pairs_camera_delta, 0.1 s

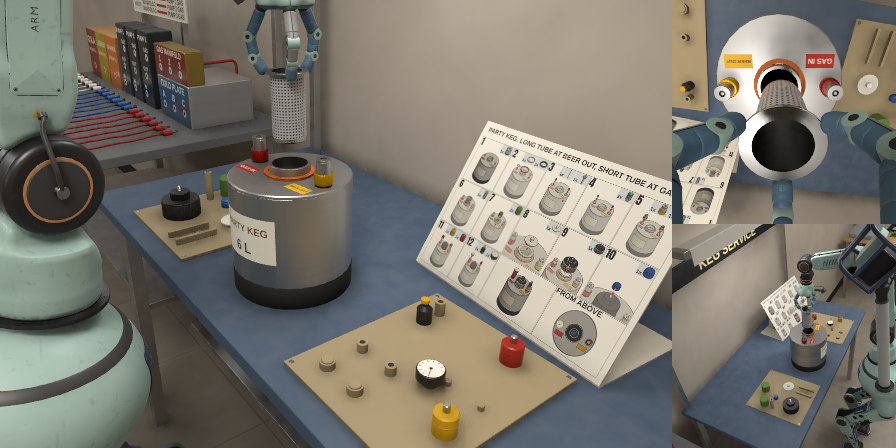R -80 -252 931, -1 90 44, -26 -43 87, 65, tips 0 -41 146, 35 20 147, -36 19 147. Base. Camera 556, 1 -90 -43

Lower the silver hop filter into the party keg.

position x=+1 y=+14 z=+0 rotation rx=-0.5 ry=+0.1 rz=-0.1 grip=-15 thumb thumb_x=+0 thumb_y=+9 thumb_z=-2 index index_x=-10 index_y=-7 index_z=-3 middle middle_x=+12 middle_y=-7 middle_z=-3
